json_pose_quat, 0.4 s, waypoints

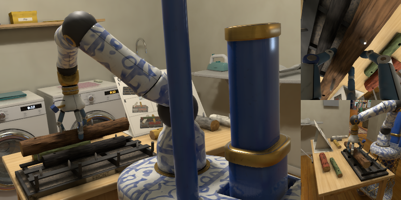R 522 13 114, -1 0 -100, 95 -33 -1, 58, tips 0 -46 147, 27 18 146, -27 18 146. Base. Camera -459 715 452, 64 -74 -20, -77 -64 -9
{"arm": {"position": [0.522, 0.013, 0.114], "rotation": [0.002, -0.814, -0.581, 0.002], "gripper": 0.058, "thumb": [0.000, -0.046, 0.147], "index": [0.027, 0.018, 0.146], "middle": [-0.027, 0.018, 0.146]}, "base": [0.000, 0.000, 0.000]}

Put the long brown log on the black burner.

{"arm": {"position": [0.523, 0.012, 0.099], "rotation": [0.000, -0.814, -0.581, 0.000], "gripper": 0.044, "thumb": [0.000, -0.024, 0.142], "index": [0.024, 0.003, 0.142], "middle": [-0.024, 0.003, 0.142]}}
